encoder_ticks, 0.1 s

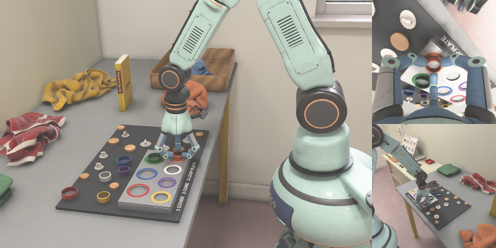R joints 26 14 129 7 30 -110, 320 -159 39, 1 0 -100, 21 98 0, 28, tips 0 -23 132, 19 10 132, -19 10 132. Torso joints 279. Base. Camera 484 840 633, -17 -88 -44, -98 20 -3
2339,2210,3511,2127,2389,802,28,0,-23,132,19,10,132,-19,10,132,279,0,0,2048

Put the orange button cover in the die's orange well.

2338,2217,3514,2130,2379,799,14,0,-20,130,13,7,128,-13,8,128,279,0,0,2048
